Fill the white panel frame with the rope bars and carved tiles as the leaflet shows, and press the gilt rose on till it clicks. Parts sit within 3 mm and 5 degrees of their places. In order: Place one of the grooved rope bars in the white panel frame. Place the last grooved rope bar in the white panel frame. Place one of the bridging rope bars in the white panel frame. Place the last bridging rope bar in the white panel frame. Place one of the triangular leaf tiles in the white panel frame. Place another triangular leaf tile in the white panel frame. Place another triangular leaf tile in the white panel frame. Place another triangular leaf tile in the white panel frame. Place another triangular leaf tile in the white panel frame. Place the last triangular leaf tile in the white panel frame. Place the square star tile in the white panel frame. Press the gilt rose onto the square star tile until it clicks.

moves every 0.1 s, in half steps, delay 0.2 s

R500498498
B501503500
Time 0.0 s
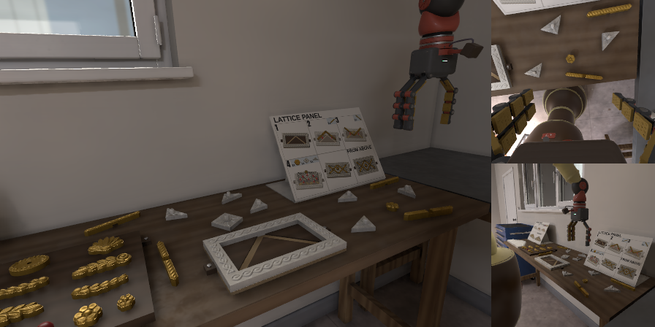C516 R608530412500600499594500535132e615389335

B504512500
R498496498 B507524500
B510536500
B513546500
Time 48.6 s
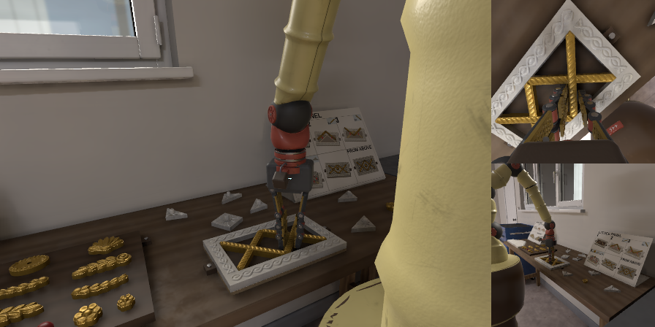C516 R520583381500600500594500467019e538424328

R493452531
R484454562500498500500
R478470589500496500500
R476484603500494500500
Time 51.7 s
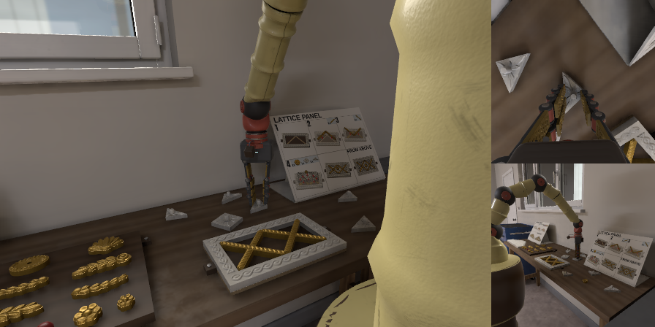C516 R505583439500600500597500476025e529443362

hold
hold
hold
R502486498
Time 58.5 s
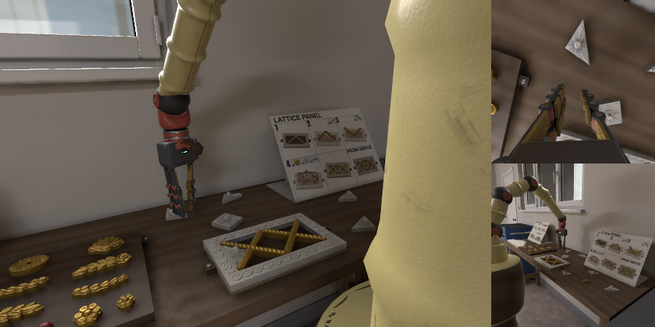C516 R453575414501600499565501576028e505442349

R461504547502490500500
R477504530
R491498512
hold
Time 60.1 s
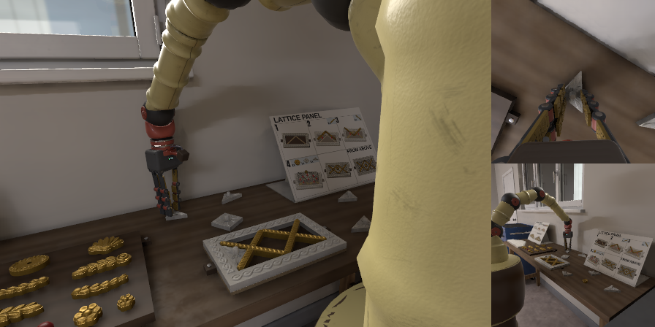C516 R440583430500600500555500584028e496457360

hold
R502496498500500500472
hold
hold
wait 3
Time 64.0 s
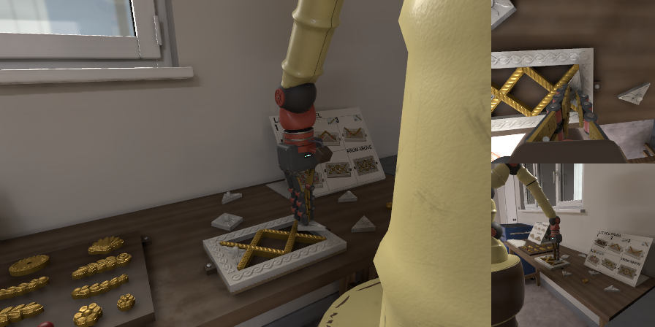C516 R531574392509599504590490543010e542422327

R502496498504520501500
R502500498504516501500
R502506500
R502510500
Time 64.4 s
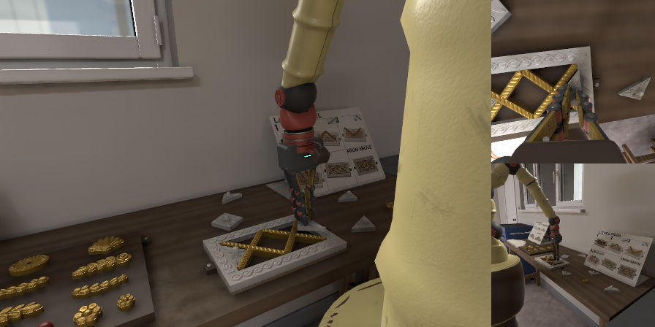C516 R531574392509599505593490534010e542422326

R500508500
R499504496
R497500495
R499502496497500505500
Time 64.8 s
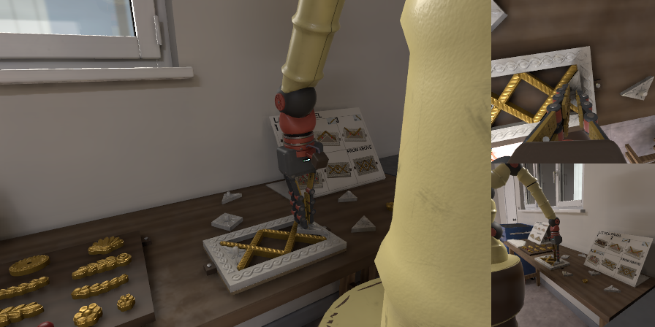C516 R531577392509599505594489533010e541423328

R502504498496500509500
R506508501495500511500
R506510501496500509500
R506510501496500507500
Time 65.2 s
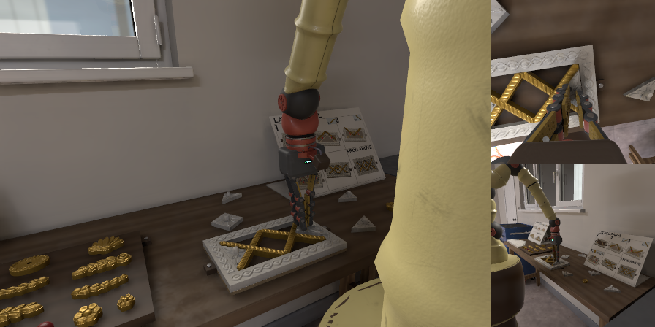C516 R530578392505600503594494534010e542424329

R504508501499500506500
R504504499
hold
hold
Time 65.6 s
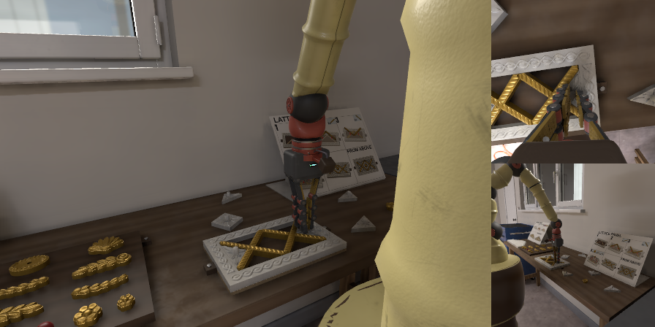C516 R531580392500600501594500534010e543425332

R502498498500500500500
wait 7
R502498498500500500517
hold
hold
hold
hold
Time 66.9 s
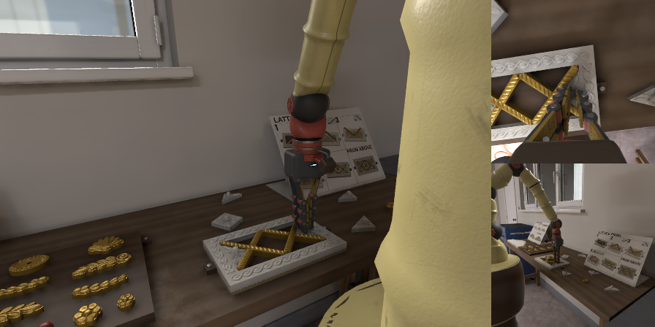C516 R531580392500600501594500534010e543425332

hold
hold
hold
R500494498
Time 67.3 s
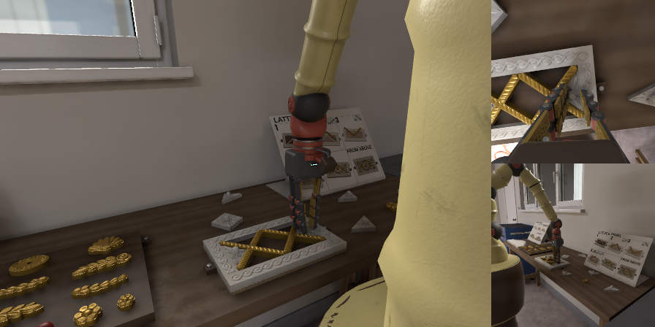C516 R531580393500600501594500533027e543425332

R500482498
R508468502
R529464517500502500500
R554468532498506500500
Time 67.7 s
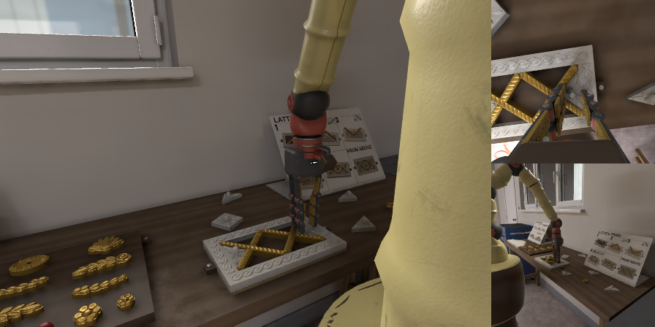C516 R531578392500600501594500534028e544424331

R578480548498512500500
R590490556500518500500
R594496557500520500500
R594496555500522498500
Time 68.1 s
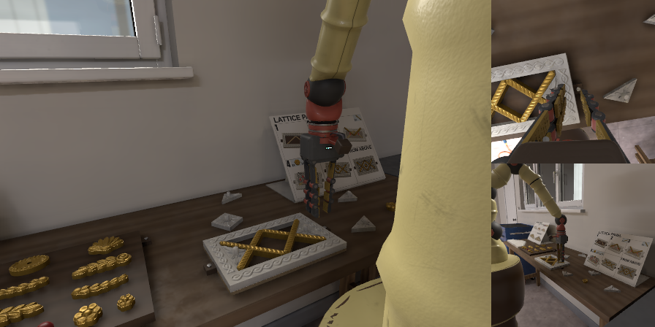C516 R544572400499600500596500528028e548423331

R592496555500522498500
R592498557500522498500
R594498557500522498500
R594498557500522498500
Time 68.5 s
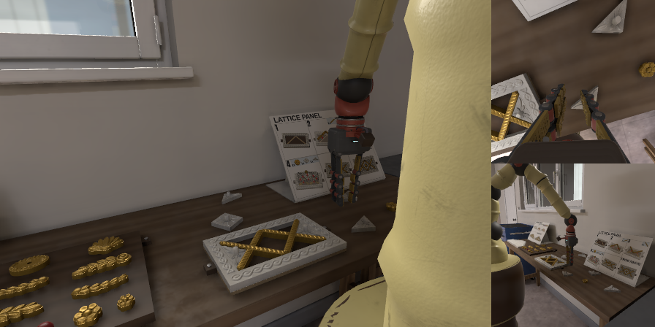C516 R566572414499600500599501510028e558427342

R592496557500520498500
R592496557503520497500
R590498556503522497500
R590496556500522498500
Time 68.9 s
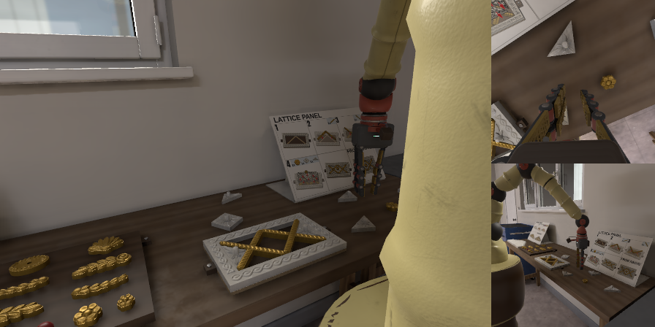C516 R583572425499600499600501497028e565431349

R590498556500522498500
R592496557502522498500
R590496554502520498500
R590496556502520498500
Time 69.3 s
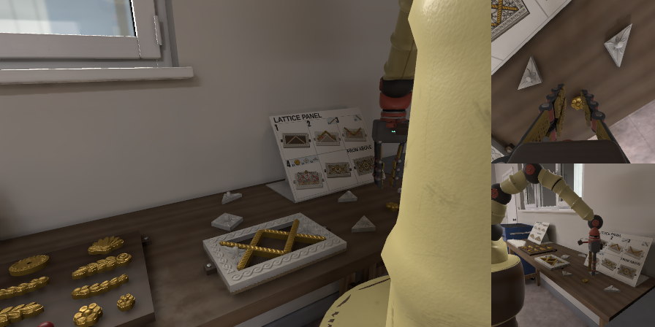C516 R603573438499600499598501480028e574439357

R587504554500520498500
R579510550500516498500
R556518535
R533520519503504497500
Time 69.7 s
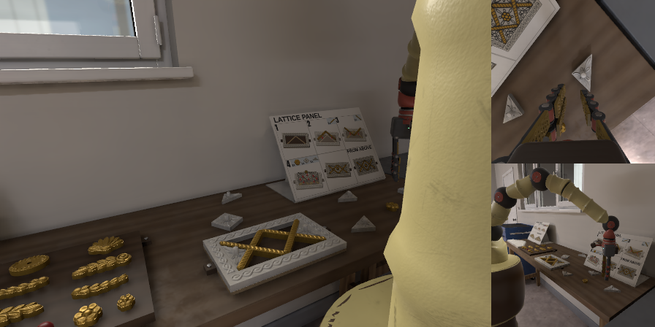C516 R624574451499600499594501465028e587452368

R511512505
hold
hold
hold
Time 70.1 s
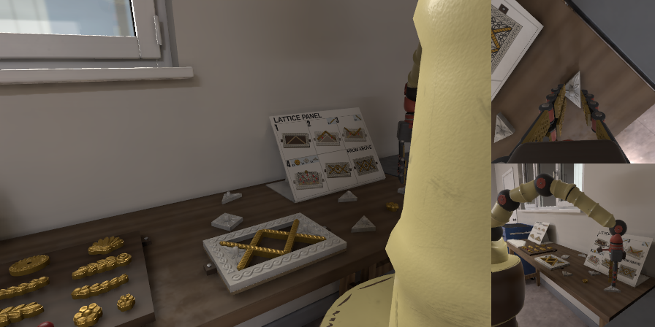C516 R629577454500600500593500463028e590456371

hold
hold
R497496497
hold
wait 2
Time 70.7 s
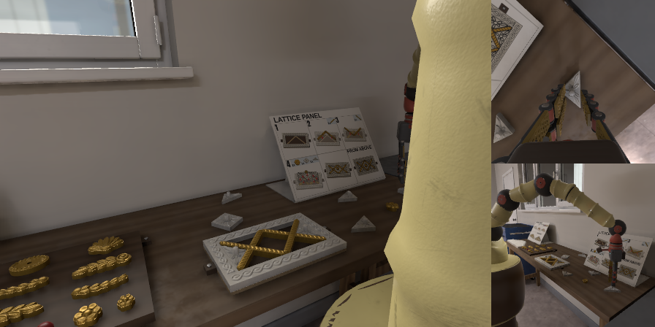C516 R629577454500600500593500463028e589456371

R498506498
R497516497
R497524497
R498520498
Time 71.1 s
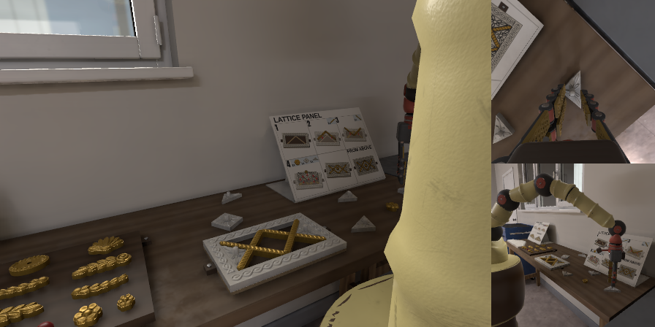C516 R629579454500600500593500463028e589456371

R498510498
hold
hold
R498496498
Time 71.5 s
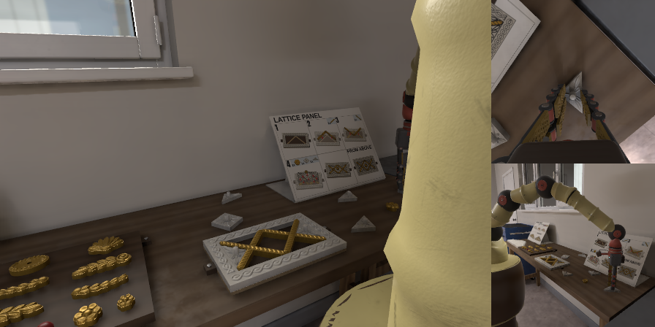C516 R628583454500600500593500463028e590458372

hold
R500496498500500500472
hold
hold
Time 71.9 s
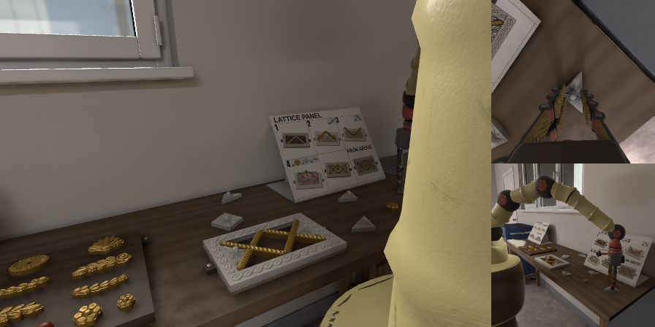C516 R628583454500600500593500463028e590458372

R498496498
hold
hold
hold
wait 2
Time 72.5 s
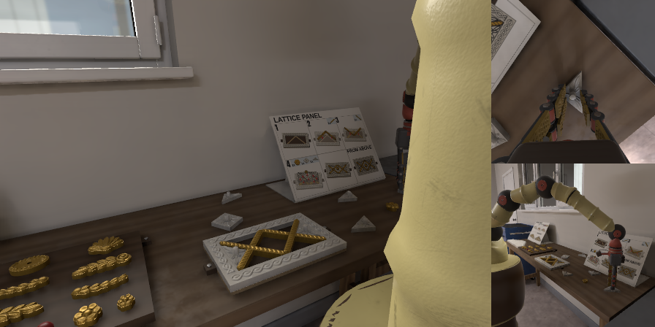C516 R628583454500600500593500463023e590458372

hold
hold
hold
R498486498
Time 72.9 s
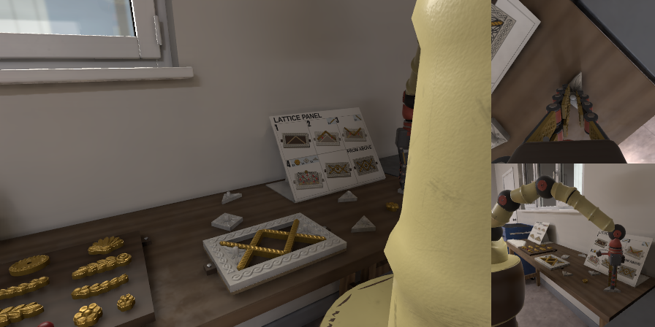C516 R628583454500600500593500463011e590458372

R498468498
R488448489500502500500
R471434475500504500500
R447440460500508500500
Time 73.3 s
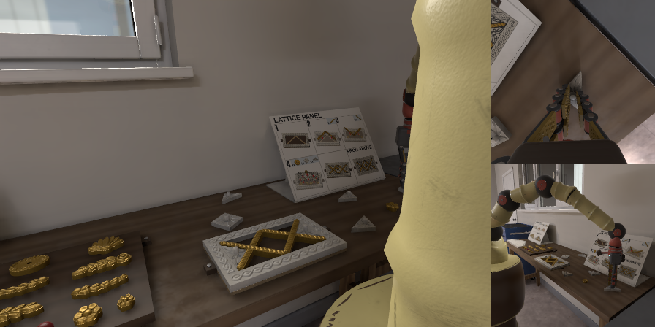C516 R628580454500600500593500463011e589457371

R426460445500514502500
R414482436498518502500
R412492436498520502500
R412496436498520502500
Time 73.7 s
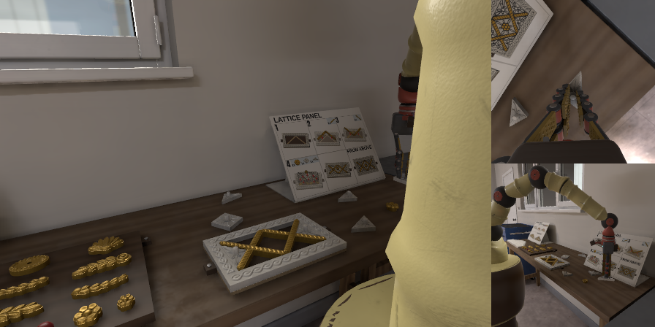C516 R616569445500600501590500456011e580442360

R412498434500520502500
R412496434500520502500
R410496433498520502500
R410496433498520502500
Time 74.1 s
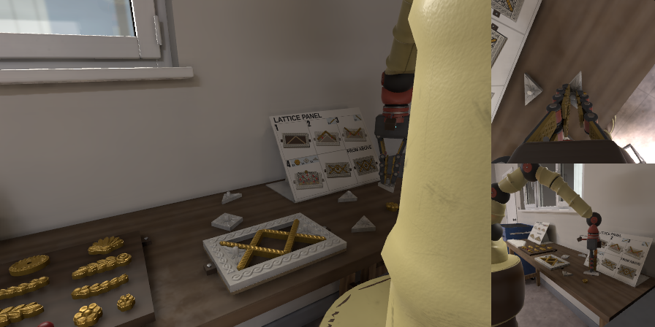C516 R599569433500600501583500445011e572435353

R410498433500520502500
R412496436500520502500
R412496434498520502500
R412496436500520502500
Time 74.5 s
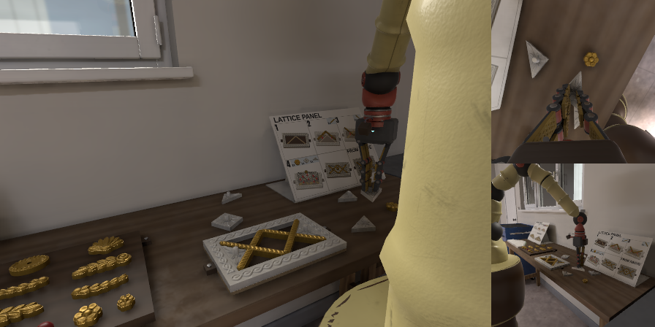C516 R578569418501600501573500431011e561427340

R410498433500520502500
R410498433498520502500
R410496435496520501500
R412496436494520501500
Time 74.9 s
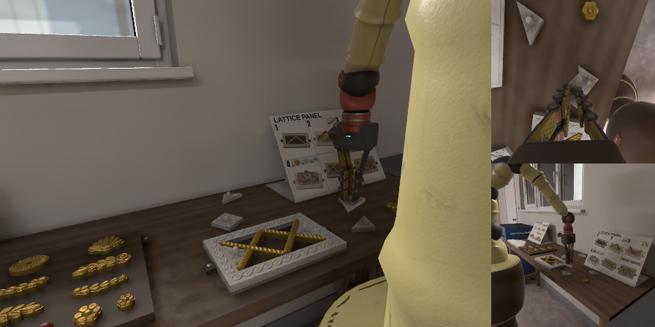C516 R559569404501600500561500421011e553422330

R412498436492520498500
R414502436490518498500
R414508436490516498500
R429516448492510498500
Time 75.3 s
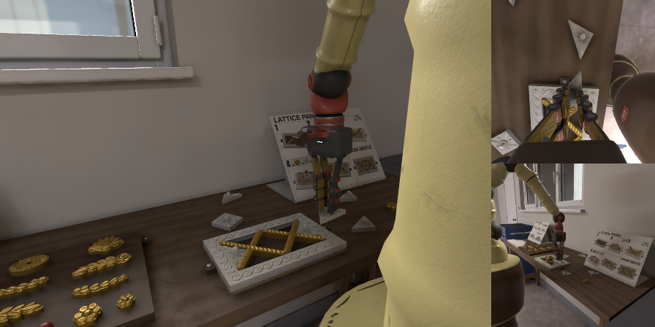C516 R540569390503600497549495413011e546420324

R456524466494506501500
R479522483495502503500
R495510495
hold
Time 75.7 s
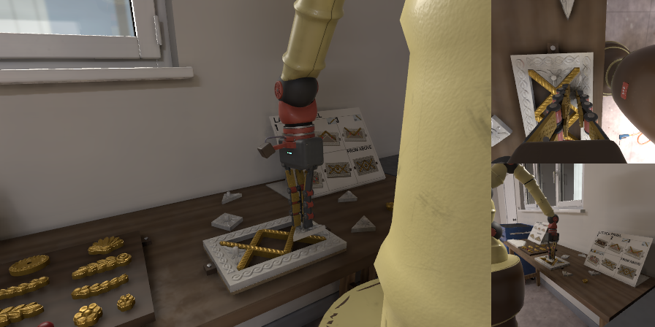C516 R527572381505600492543490410011e542421324

R502496498500500500500
hold
hold
R504502501497502497500
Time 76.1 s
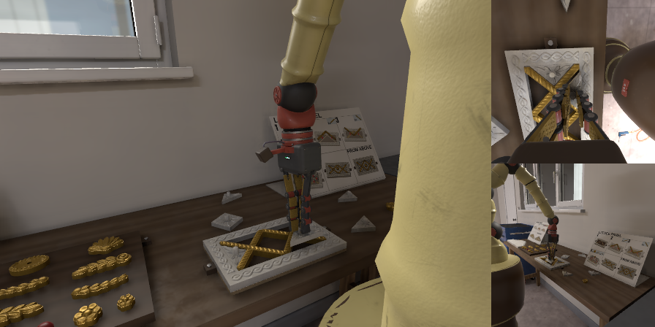C516 R526574380504599491543490410011e542422325

R504506501495504497500
R502510500497504497500
R502508500
R502504502
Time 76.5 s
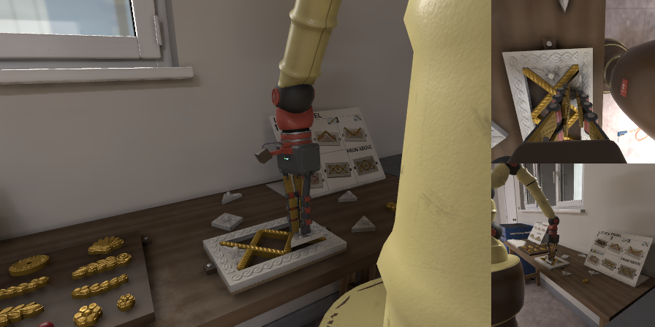C516 R527575381506599488541487410011e541423327

R499500504
R500500502505500503500
R503502497511500505500
R505506495513500507500
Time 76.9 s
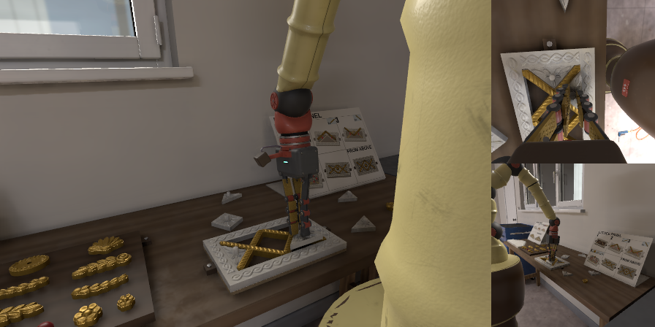C516 R526577381506599488540486410011e540424329

R503510495509500506500
R503510497505500503500
R503510497504500501500
hold
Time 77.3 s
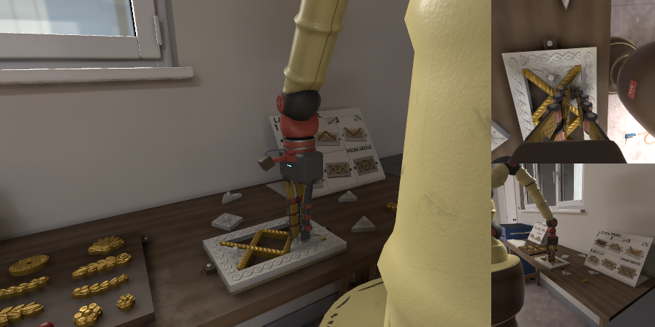C516 R527578381502600495541495409011e542423326

R503500497502500500500
hold
hold
R502498498500500500517
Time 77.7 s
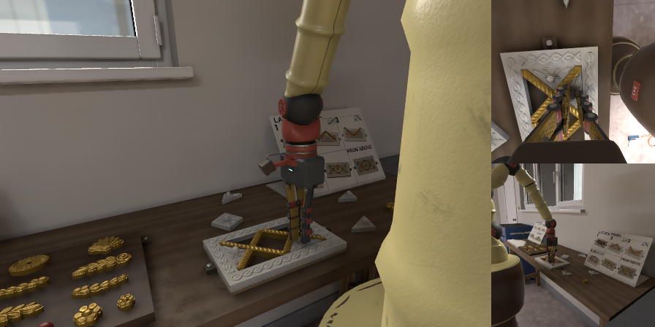C516 R527580380502600498541497409011e542423326

hold
hold
hold
hold
hold
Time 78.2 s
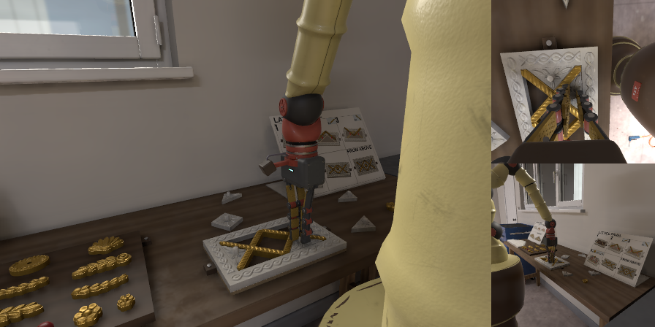C516 R527580380501600498541497409011e542423326

hold
hold
R502496500
R502484498
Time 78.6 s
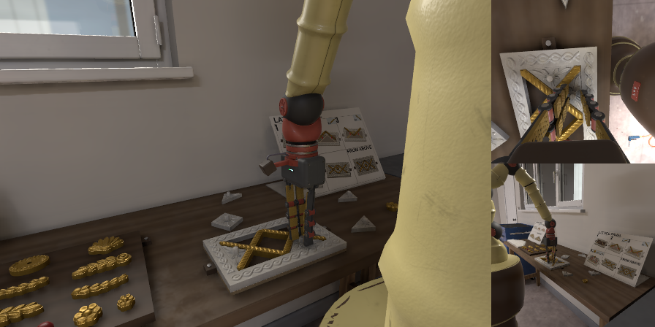C516 R527580380502600498541497409027e542423326

R506470501
R521464509500496500500
R543468518500492500500
R565478531500484500500
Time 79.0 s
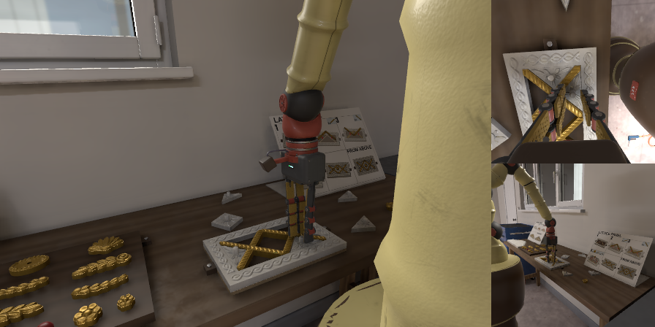C516 R527576381502600498541498409028e543421322

R581486540500478500500
R589494542502476500500
R592498540502476500500
R591498542502474500500
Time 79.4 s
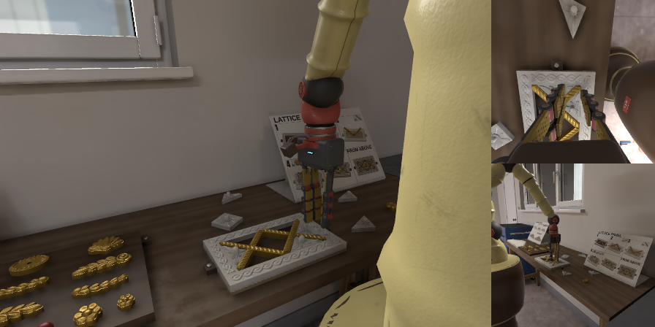C516 R542572388501600498552498415028e549421324

R589500542502474498500
R587506541502476498500
R580512536502478498500
R558518525502484498500
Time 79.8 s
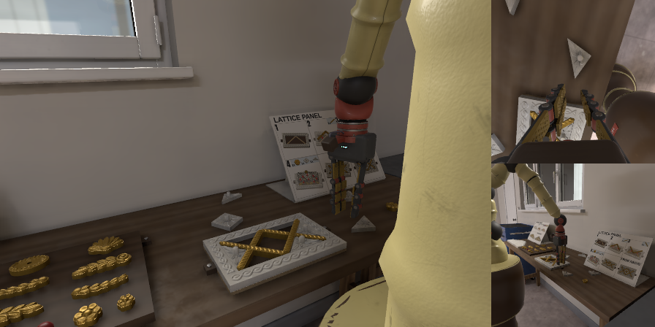C516 R558572396499600499566500424028e554422329

R532520513
R511512505501498496500
hold
hold
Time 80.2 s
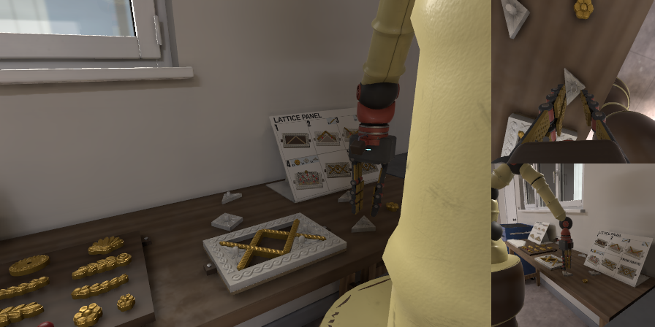C516 R571576402499600500574501432028e560426336

hold
R500508498
R500520498
R498524498
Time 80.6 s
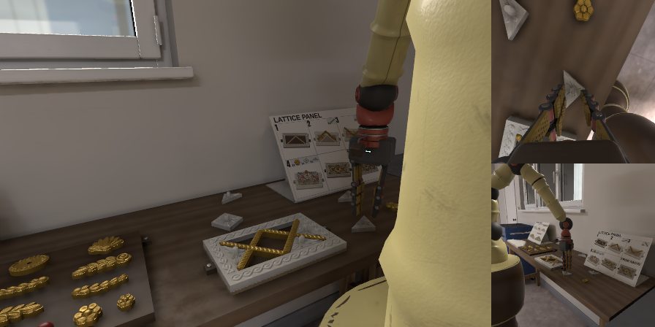C516 R572577402500600500574500433028e560427337

R498520498
R498510498
hold
hold
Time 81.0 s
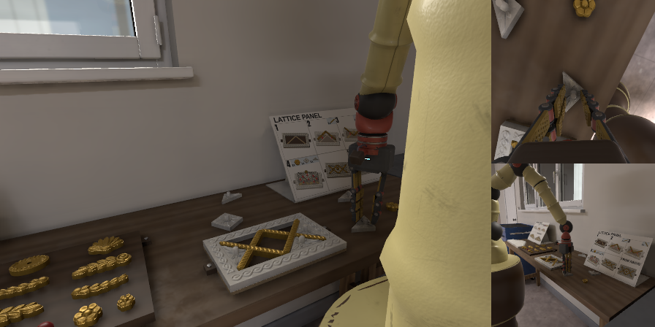C516 R571582402500600500574500433028e560429340

R500496498500500500472
hold
hold
hold
hold
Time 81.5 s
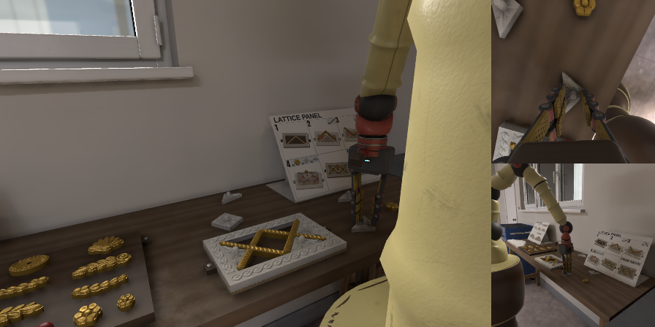C516 R572582402500600500574500433025e560429340

hold
hold
hold
R498494498
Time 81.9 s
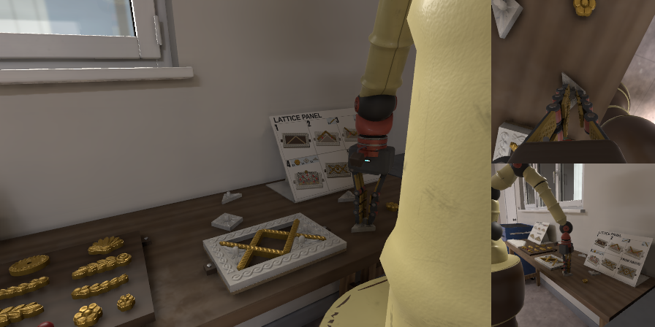C516 R572582402500600500574500433011e560429340

R498480498
R497462497
R479444495502504502500
R457438491502510502500
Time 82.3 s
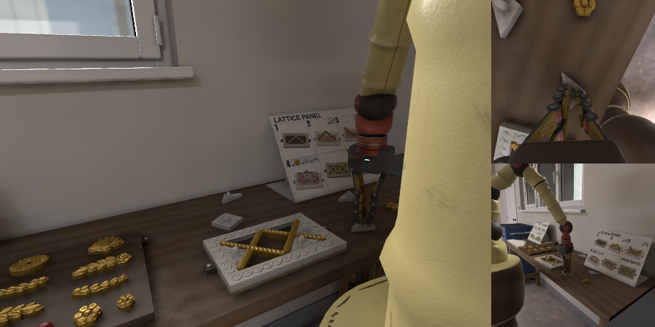C516 R571581402500600500574500433011e560428339

R429450489503516503500
R406470488503520505500
R394488487503522505500
R394496489505522507500
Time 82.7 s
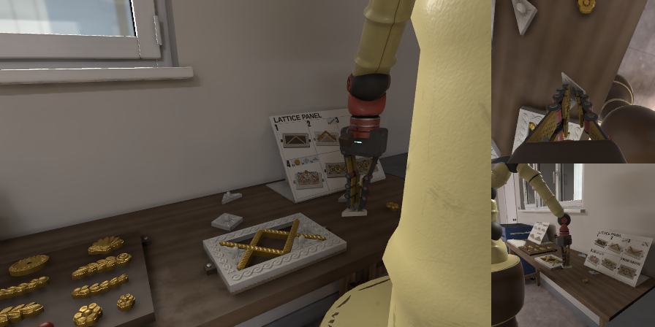C516 R563570401499600502569502428011e556422330

R395500485505522507500
R397500486505524507500
R399504486505522507500
R405512485505520505500
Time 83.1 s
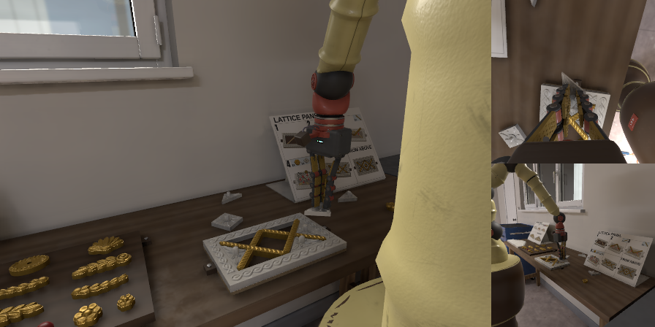C516 R538569398498600506554506416011e547421325

R433522489503514505500
R462526494
R486516497
R498504500
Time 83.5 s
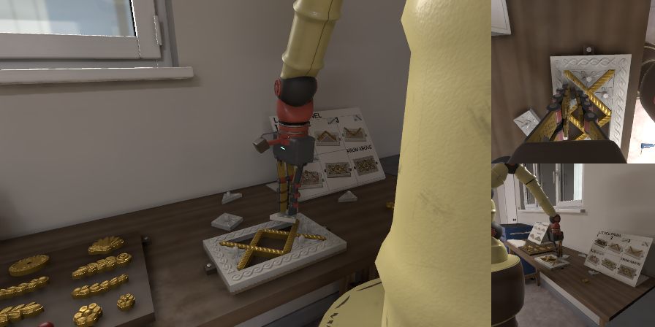C516 R521572396497600509544510411011e542422325

hold
hold
hold
hold
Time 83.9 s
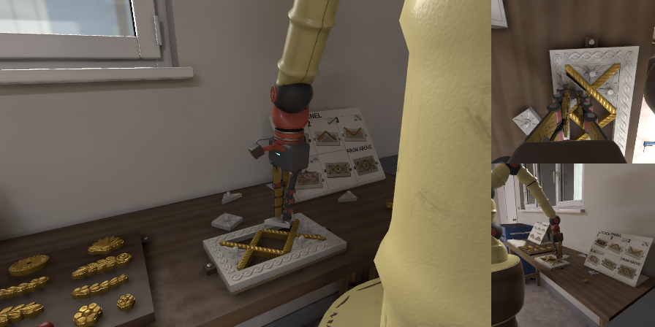C516 R519574396495599509543510410011e541423327

R502498498
R504498499
hold
hold
R502498498
